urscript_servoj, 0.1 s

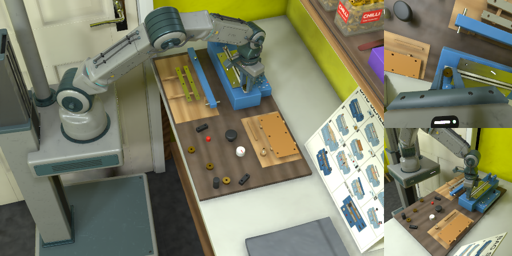R joints 17 44 35 89 -28 57 -1, 623 59 104, 0 0 -100, -47 88 0, 22. Torso joints 468. Camera 217 -1179 1383, 11 64 -76, 98 -17 0
servoj([0.3042, 0.7600, 0.6183, 1.5560, -0.4955, 0.9868, -0.0242])
rq_move(203)
set_torso([0.468])

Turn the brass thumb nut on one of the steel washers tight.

servoj([0.2326, 0.7377, 0.5120, 1.5499, -0.4152, 0.9692, 0.4194])
rq_move(254)
